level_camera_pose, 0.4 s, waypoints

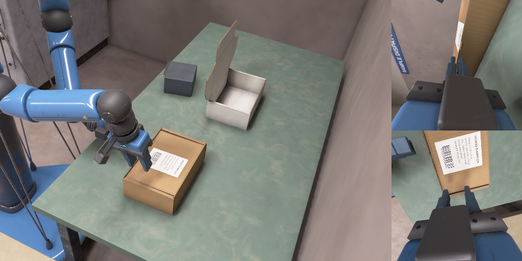R -80 751 679, 23 96 14, 89 -15 -42, 38. L -109 805 826, 92 7 -39, -6 100 3, 9. Base. Camera 888, 6 67 74, 100 -9 0
R480688420523596514589485458038 L473701456592507461494600503009 B500500500

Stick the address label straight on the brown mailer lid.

R475682405534593514586475455094 L476695468592507461494600503068
